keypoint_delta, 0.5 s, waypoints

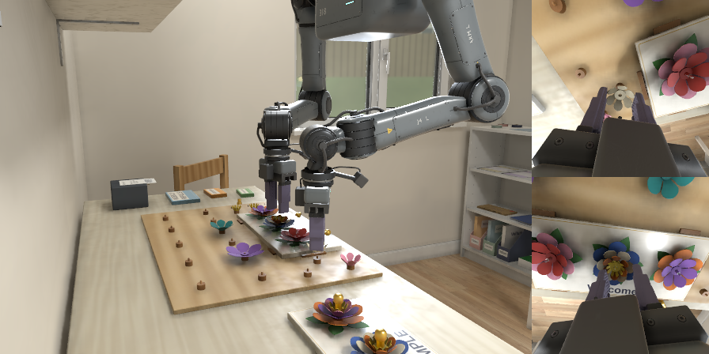R 27 304 1104, 0 100 0, -61 1 79, 38. L 105 322 895, 0 100 0, 17 0 99, 41. Base. Camera 381, 0 20 98, 100 1 0

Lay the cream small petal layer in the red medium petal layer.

R469498594494500498502500505 L485474541487501496513501504 B500500500
